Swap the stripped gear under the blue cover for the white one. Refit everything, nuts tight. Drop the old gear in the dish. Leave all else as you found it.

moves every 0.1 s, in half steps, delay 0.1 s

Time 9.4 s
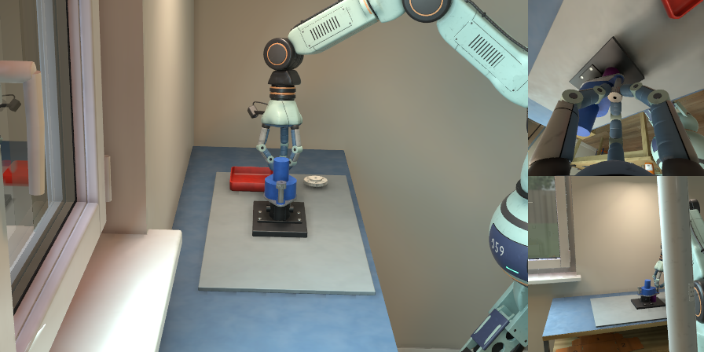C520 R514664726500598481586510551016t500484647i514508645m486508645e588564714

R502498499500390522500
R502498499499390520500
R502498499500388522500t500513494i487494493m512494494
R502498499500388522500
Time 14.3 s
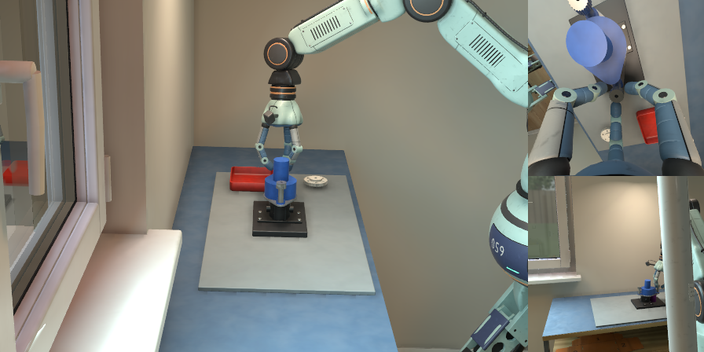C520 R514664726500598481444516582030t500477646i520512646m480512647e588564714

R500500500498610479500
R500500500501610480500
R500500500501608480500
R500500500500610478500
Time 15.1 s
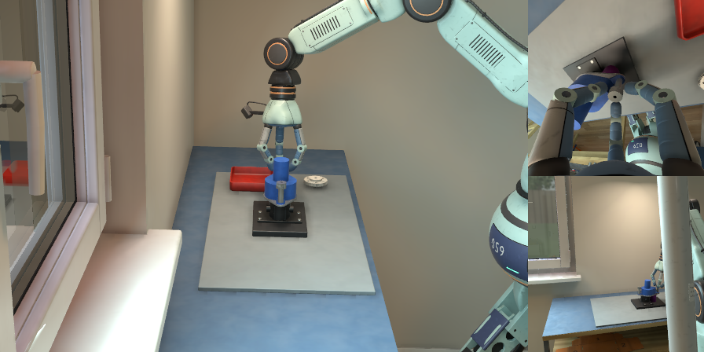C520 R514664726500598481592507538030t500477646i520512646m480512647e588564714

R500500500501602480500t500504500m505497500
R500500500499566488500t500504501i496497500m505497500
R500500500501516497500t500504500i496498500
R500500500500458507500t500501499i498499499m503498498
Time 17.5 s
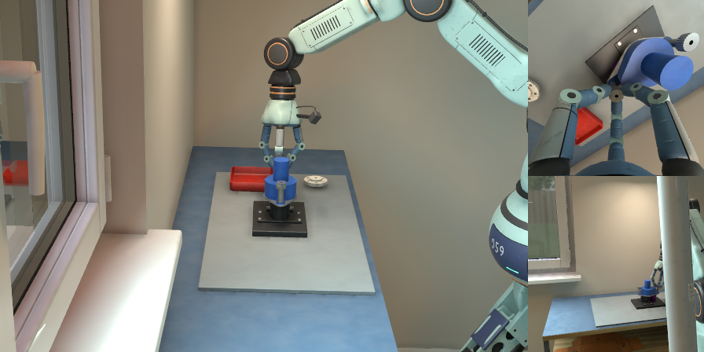C520 R514664726499598482413490451016t500484645i514509646m488508646e588564714

R503500501499390520500
R503500501499390520500
R503500501499390520500
R503500501499392520500t500509496m512491493
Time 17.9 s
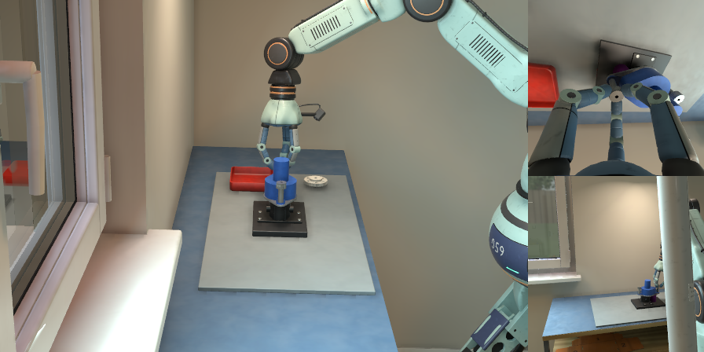C520 R514664725500598481490481402016t500484645i513509646m487509646e588564714

R503500501499392520500
R501500502500390522500
R501500502499398520500
R501500502499436513500
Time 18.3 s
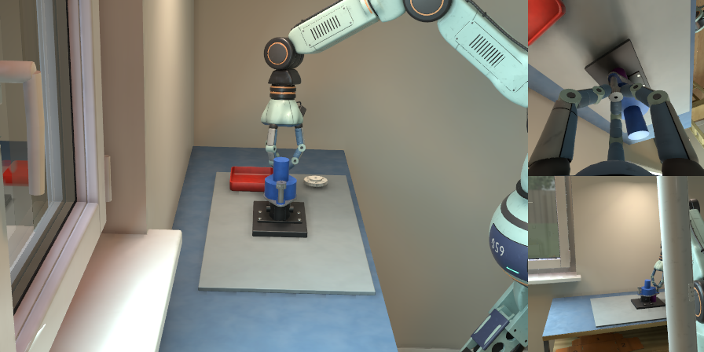C520 R514664725500598481566486426016t500484645i513509646m486508647e588564714

R501500502501476504500i490488492m514492492
hold
hold
Rt500507497i492492495m511494494
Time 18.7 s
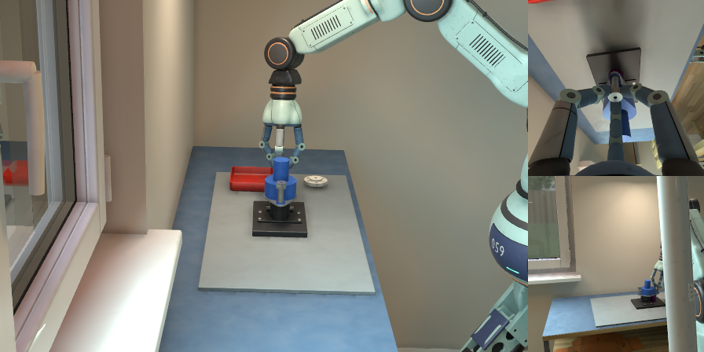C520 R514664725500598481579489440015t500484645i512508645m486508647e588564714

R499500503499510498500t500502499i498497498m504498498
R499500503499548491500t500499500i501500500m499501500
R501500502499588484500t500497500i503501500m497501500
R500500500500606478500t500496500i503502500m497501500
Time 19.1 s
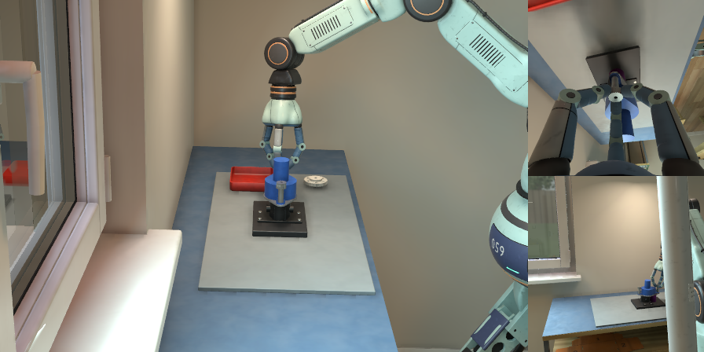C520 R514664726500598481562485423019t500482645i514509646m485510647e588563714

R500500500500608478500
R500500500500608478500t500499500i502502500m497502499
R500500500501610480500t500499501i503501501
R500500500501610480500t500499501m498501500
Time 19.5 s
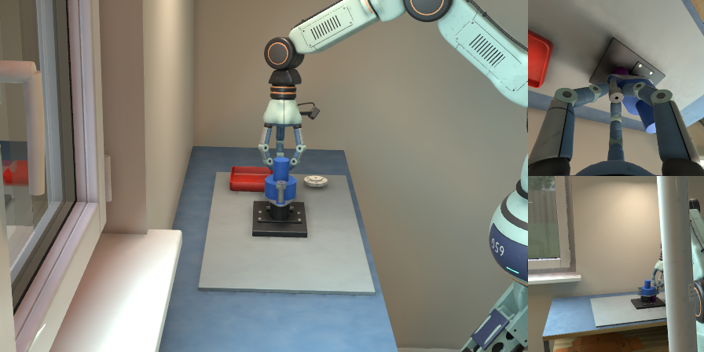C520 R514664726500598481485481403025t500479645i516511645m482511647e588564714

R500500500498612479500t500498501i503500501
R500500500498610479500
R500500500500608478500
R499500498500610478500
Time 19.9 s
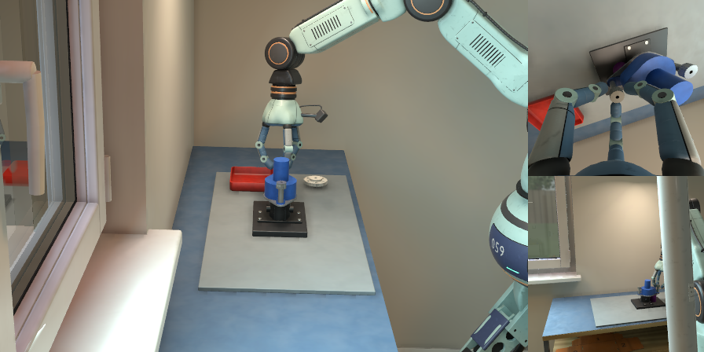C520 R514664726499598481417489446029t500478646i519511646m480511647e588564714

R500500500500610478500
R500500500500610478500
R500500500501610480500
R500500500501610480500
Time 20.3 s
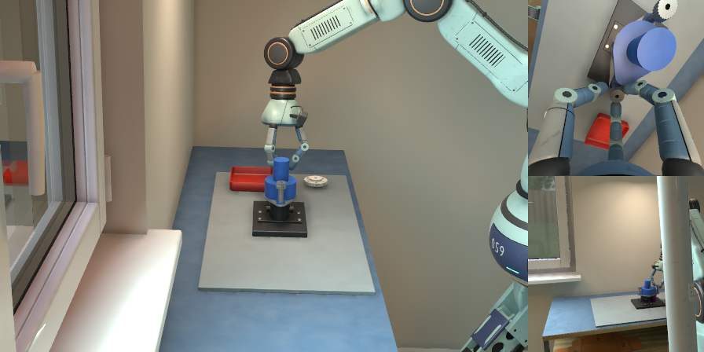C520 R514664726500598481403505524029t500477646i519511646m480511647e588564714

R500500500498610479500
R500500500498610479500
R500500500500610478500
R500500500501608480500
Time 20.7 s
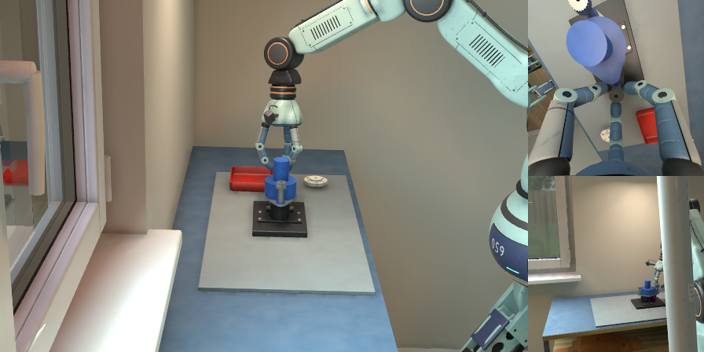C520 R514664726500598481444516582029t500477646i519511646m480511647e588564714

R500500500501610480500
R500500500500610478500
R500500500500610478500
R500500500500612478500
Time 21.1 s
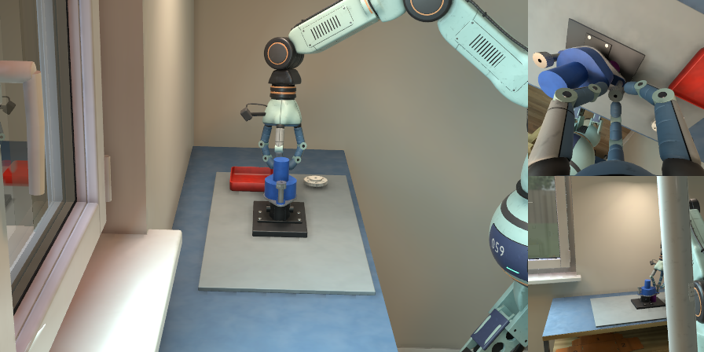C520 R514664726500598481523518596029t500477646i519511646m480511647e588564714

R500500500501610480500
R500500500501610480500
R500500500501608480500t500505500i496498500m505497500
R500500500500610478500
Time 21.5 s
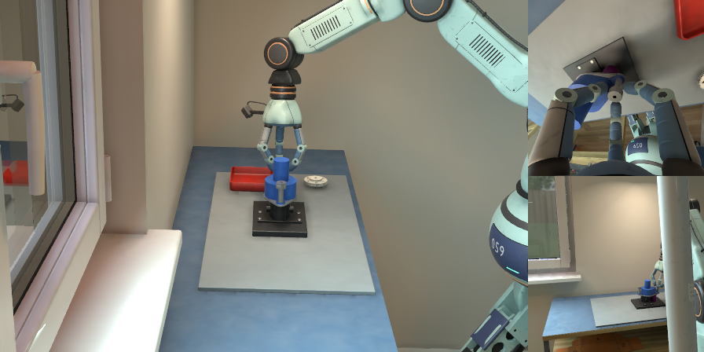C520 R514664726500598481592507537029t500477646i519511646m480511647e588564714

R500500500500600481500t500505500i496498500m505497500
R500500500499564488500t500505500i496497500m505497500
R500500500501514497500t500501500i499499500m502499499
R500500500500458507500t500504498i496497498m506496497
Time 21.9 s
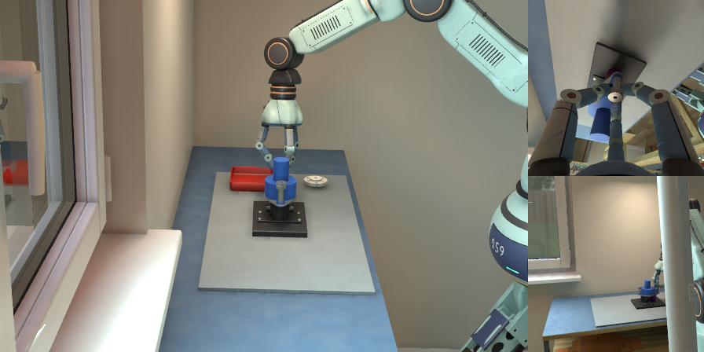C520 R514664726500598481598496481019t500482647i515509647m485509648e588564714

R500500500499414517500t500506497i493496496m508495495
R501500502499394520500t500506497
R501498502500392522500t500506497i493495496m509496495
R500498500500392522500t500508496i493494496m510496495
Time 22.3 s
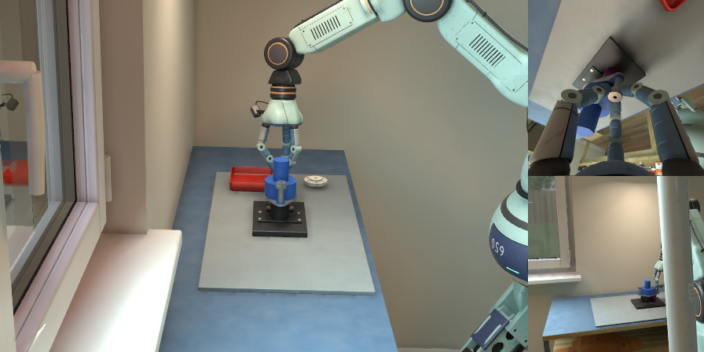C520 R514664726500598480594506533017t500483647i514509646m485507646e588564714

R500498500500388522500i492494496m511496495
R500498500500390522500m510496495
R500498500500392522500
R500498500500392522500i492493495
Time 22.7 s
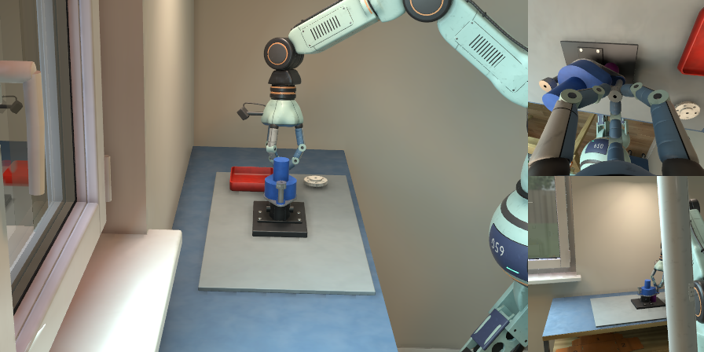C520 R514664726500598481529518594017t500483646i514509646m486507646e588564714

R500498500499390520500
R500498500499390520500
R499498498500390522500m508497497
R499498498500390522500
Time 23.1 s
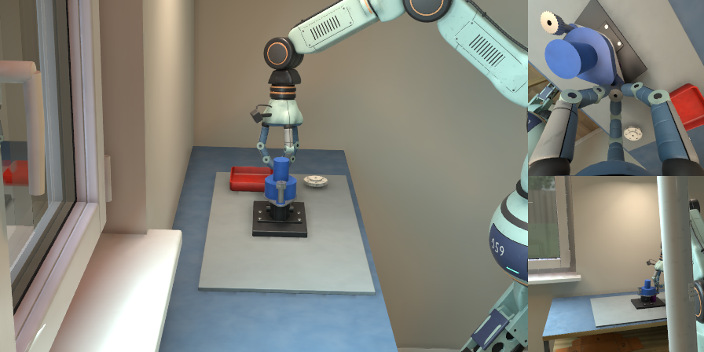C520 R514664726500598481459517589016t500483646i514509646m487507645e588564714

R501498497500390522500
R502500499500388522500
R502500499499390520500
R502500499499390520500i491492494
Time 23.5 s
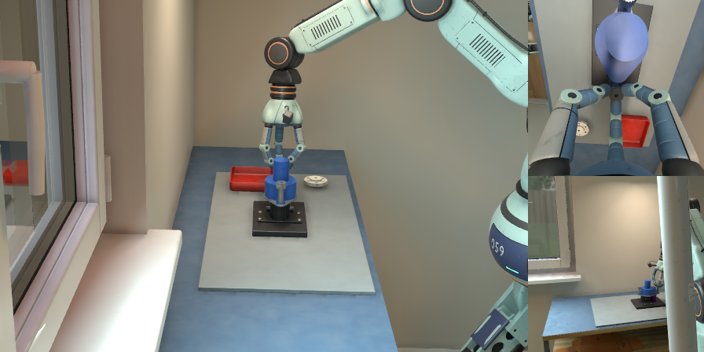C520 R514664726499598482405505530016t500484646i514509646m487508645e588563714

R502500499499392520500
R502500499499392520500
R502500499499388520500
R502500499499390520500
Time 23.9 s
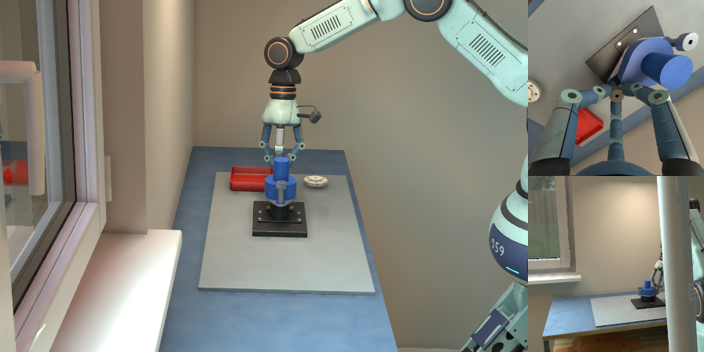C520 R514664726500598481419489443016t500485645i515509646m486508646e588564714

R502500499500390522500
R502500499500390522500
R502500499499390520500i491490494m510496496
R503500501499392520500
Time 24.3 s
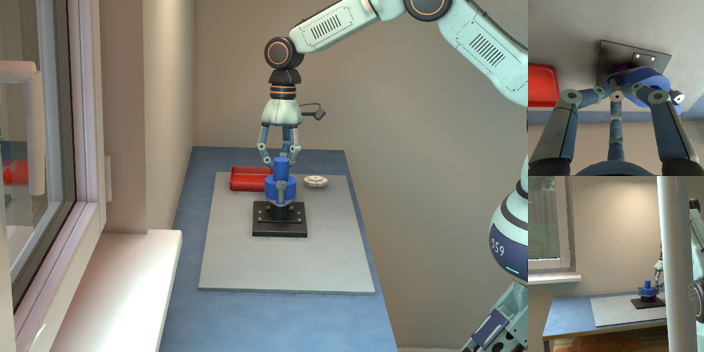C520 R514664726499598481479481404016t500485645i514509646m486508646e588564714

R503500501499392520500
R503500501500390522500
R503500501500396519500
R503500501501436512500
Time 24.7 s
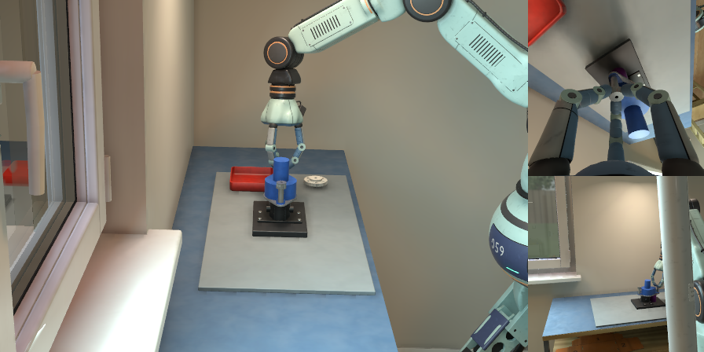C520 R514664726500598481566486426016t500484645i514509646m486508647e588564714

Ri492491495m512496494
R501502502498496501500
hold
hold
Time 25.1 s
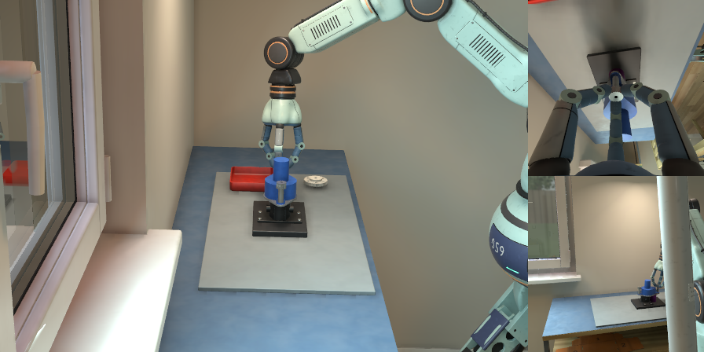C520 R514664725500598481579488440016t500484645i514508646m486508647e588564714

R501500502500502500500t500505498i494494496m509497495
R501500502501510497500t500502500i498498499m503499499
R501502502501548490500t500499500i501500500m499501500
R501502502501590483500t500497500i503501500m497502500
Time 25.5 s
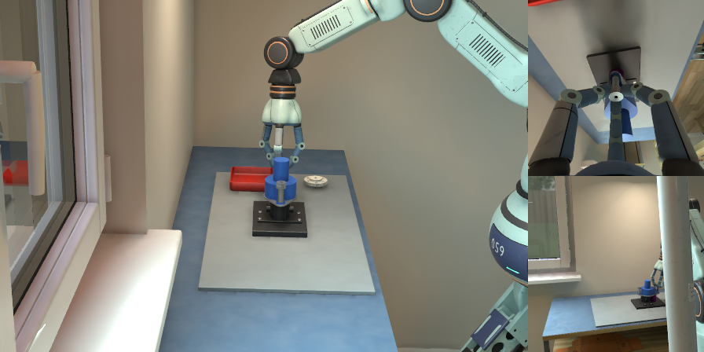C520 R514664726500598481569486429018t500483646i514509646m485509647e588564714

R503500501498608479500t500496500i504502500m496502500
R502500499500614478500
R500500500500614478500m496502500
R500500500500614478500t500498500i502501500m498501499
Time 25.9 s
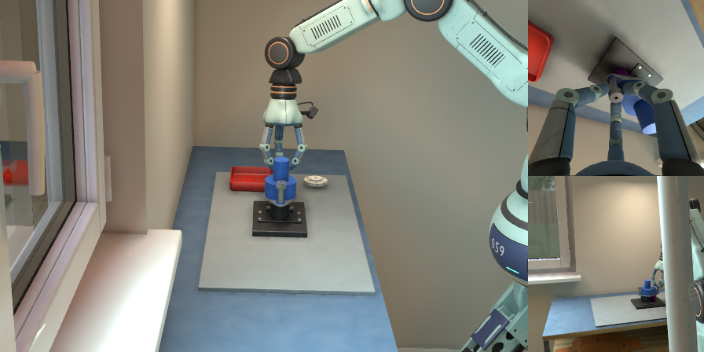C520 R514664726500598481503481402026t500479646i518510646m481510647e588563714

R500500500500614478500
R500500500500612478500i501501501
R500500500500614478500t500499501
R500500500500612478500
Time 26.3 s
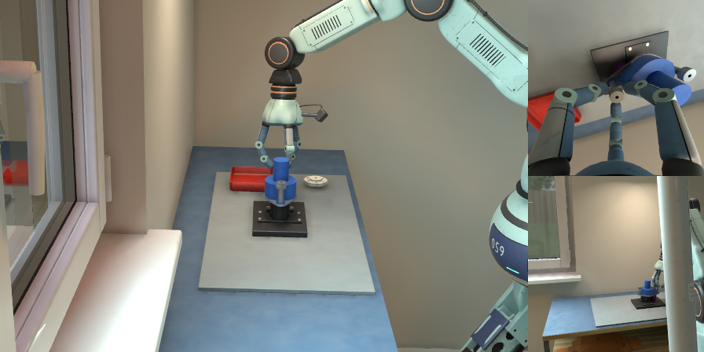C520 R514664726500598481426487434029t500478646i520511646m480511646e588563714

R500500500500614478500
R500500500500614478500
R500500500500612478500
R500500500498612479500t500506500i495497500m504498500
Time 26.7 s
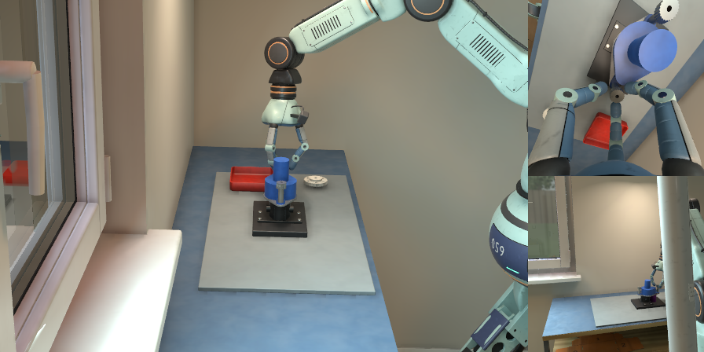C520 R514664726500598482401502512030t500477647i520511647m480511646e588563714

R500500500500614478500
R500500500501606480500t500506500i495497500
R500500500499566488500t500505499i495497499m504498500
R500500500499516498500t500501499i499500499m504498500
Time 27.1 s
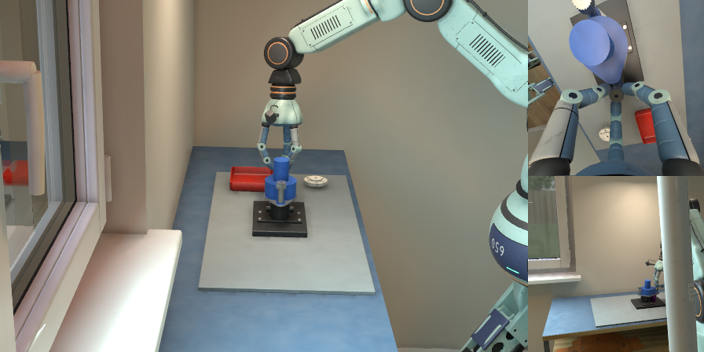C520 R514664726500598481439515577020t500483647i516509647m484509646e588564714

R498500501500462507500m504498500
R498498501500418514500t500505498i494497497m503498498
R500498500500398519500t500508497i490494495m507497496
R500498500500396522500t500510496i487491494m511497494
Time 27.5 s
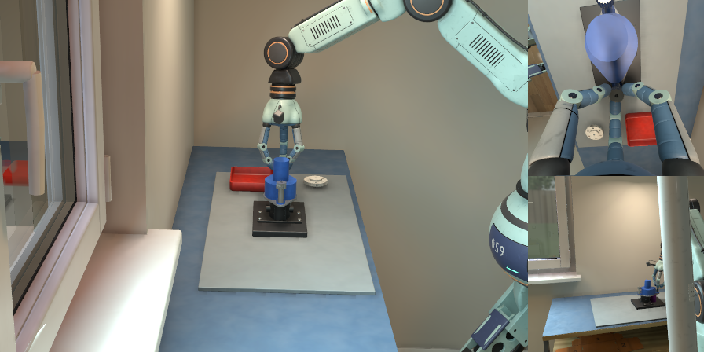C520 R514664726500598481409508542017t500485646i515509647m485507646e588564714

R500498500499398520500
R500498500500398519500i489491494
R500498500500396519500
R499498498499398520500i489490493
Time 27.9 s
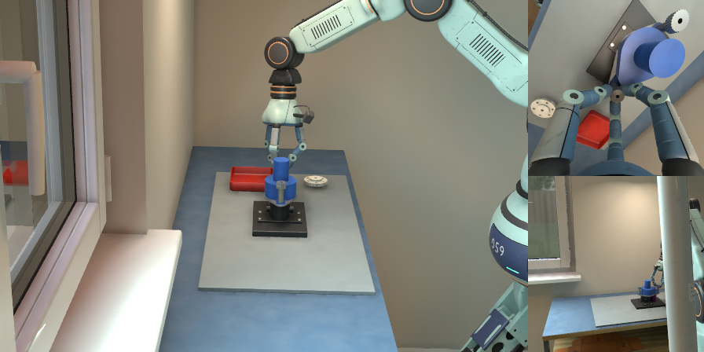C520 R514664726500598481403496477016t500486646i514509647m485507646e588563714

R499498498499396520500
R499498498502396521500t500507497m512498495
R501498497505394518500
R501498497511396517500
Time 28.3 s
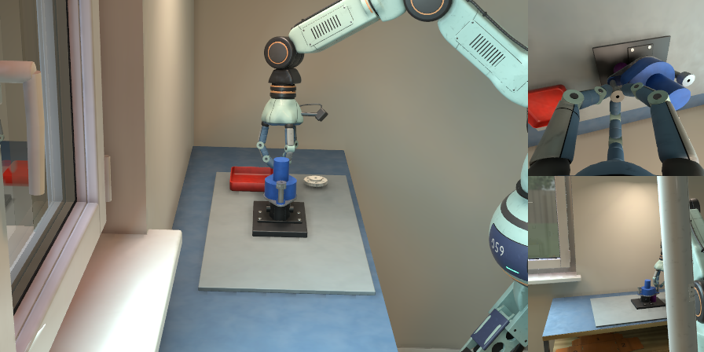C520 R514664726500598483457484411016t500486646i515509647m486508646e588563713

R499500496514404514500
R499500496517412511500
R499500496518424505500
R499500496518436502500t500505498i490494495m507498496
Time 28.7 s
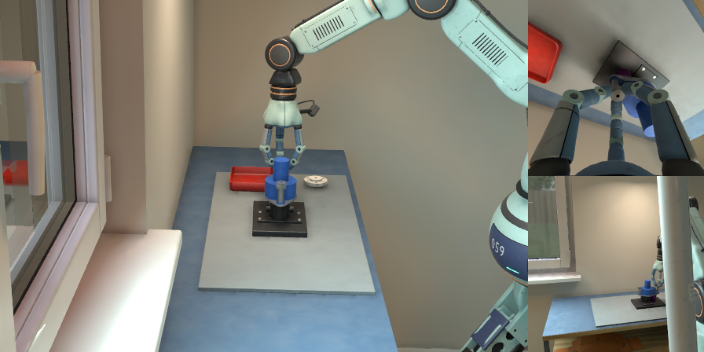C520 R514663726500600495522495403016t500486646i516508647m487508646e589562710

R501500497511462502500t500502499i496498498m502499499
R502500499503486501500t500499500i501501500m499500500
R500500500t500497500i502502500m497502500
R500500500500500500500t500501500i496499499m500499500
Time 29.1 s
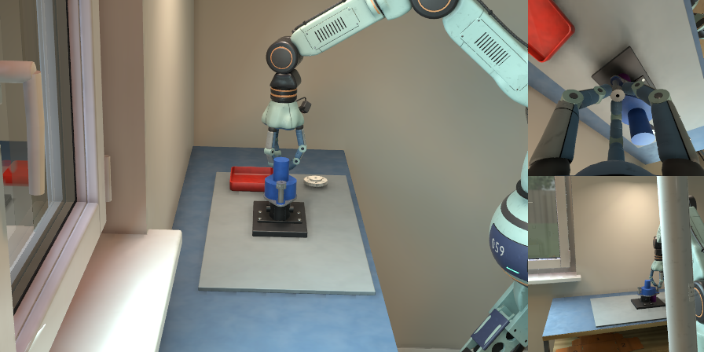C520 R514663725500600500539500408019t500484646i517509647m486509646e590561708

R500500500t500505498i491496496m505496498
Rt500505499i492496497
Ri493496497m506497498
Rt500505498i493495497m507497497
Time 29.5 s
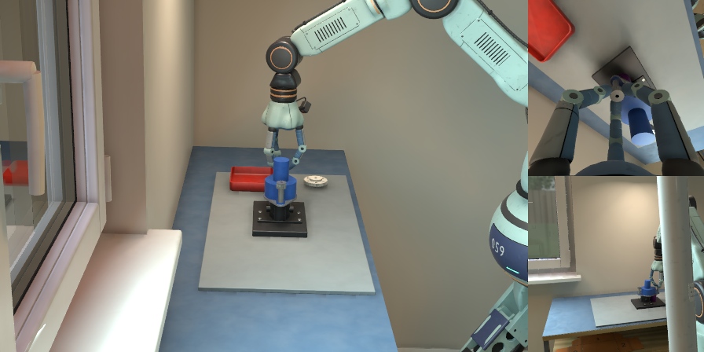C520 R514663725500600500539500408017t500485646i515509647m486508646e590561708

R500498500t500506497i492495496
R500494500
Rm507497497
R500498500
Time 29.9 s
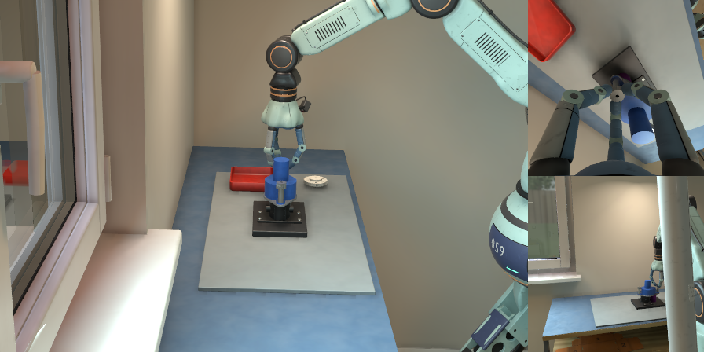C520 R514663725500600500539500408016t500485646i515509647m486508646e590561708

hold
hold
R500490500
R501478502500502500500
R503474508500514500500
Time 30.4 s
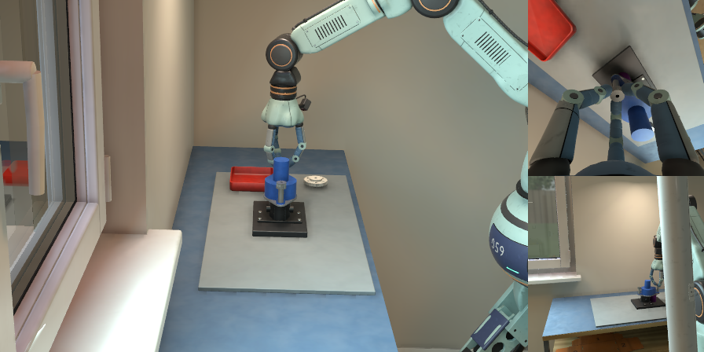C520 R514660726500600500538500408016t500485646i515509647m486508646e591560708

R505480518500532500500
R509500542500550500500
R515524562500564500500
R518546574500570500500i491494496m508496496
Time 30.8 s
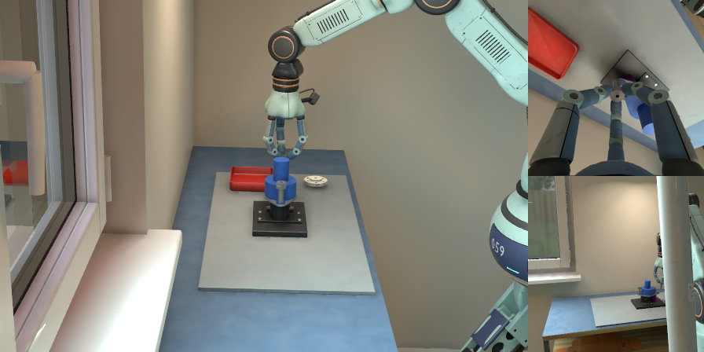C520 R516659732500600500511500401016t500485646i515509647m486508646e591559710

R517556577500572500500t500506497i490493495m509496495
R517564573500572500500t500507497i489493495m510495495
R516566564502566499500t500508496i488493494m510495495
R513558544502552499500t500507497i490494495m508496496
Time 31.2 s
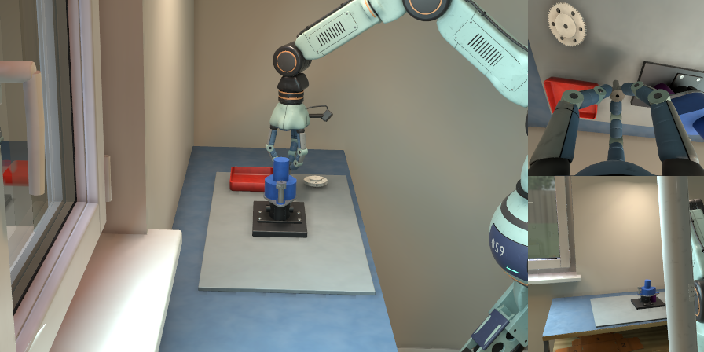C520 R520674749500600500454500411016t500485646i516508647m487508646e588566720

R505546523501536502500t500506498i491495496m507497497
R503534508501518502500t500505498
R501520502t500504498i494496497m505498498
R500510500t500502499i498499499m502499499
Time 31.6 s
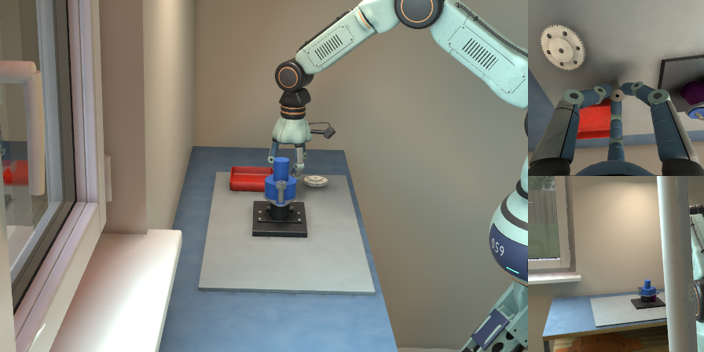C520 R521681752500600500440500420016t500485646i516508647m487508646e586569722

Rt500499500i501501500m499500500
Rt500497500i503501500m497501500
Rt500495500i504502500m496502500
Rt500493500i505503499m494504500
